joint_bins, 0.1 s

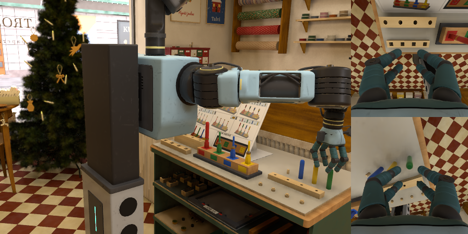R joints 98 59 -111 87 -85 76 -44, 513 -349 96, 0 0 -100, -34 -94 0, 32, tips 18 -24 131, 19 24 131, -19 24 131, -19 -23 131. L joints 117 77 -111 128 -82 90 -40, 371 281 195, 0 -1 -100, 0 -100 1, 30, tips 18 23 131, 19 -23 131, -19 -23 131, -19 23 131. Torso joints 691. Base. Camera -482 -801 481, 59 77 -23, 79 -61 1

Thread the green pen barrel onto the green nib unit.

125 127 128 127 127 125 128 72 128 128 128 128 128 128 128 128 128 128 128 128 128 128 128 128 128 128 128 69 128 128 128 128 128 128 128 128 128 128 128 128 128 128 128 128
